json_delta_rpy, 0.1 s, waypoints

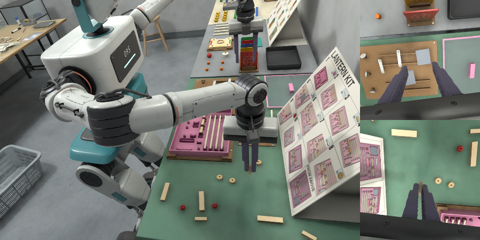R 543 -228 60, 1 0 -100, -100 5 -1, 8. L 516 306 123, 0 0 -100, 100 8 0, 58. Base. Camera 548 -725 647, -27 74 -62, 96 22 -16

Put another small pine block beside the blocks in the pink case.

{"right": {"position": {"x": -21.5, "y": 17.5, "z": 3.9}, "rotation": {"roll": -0.1, "pitch": 0.3, "yaw": -0.4}}, "base": {"forward": -1.0, "left": 0.0, "turn_left": 0.0}}
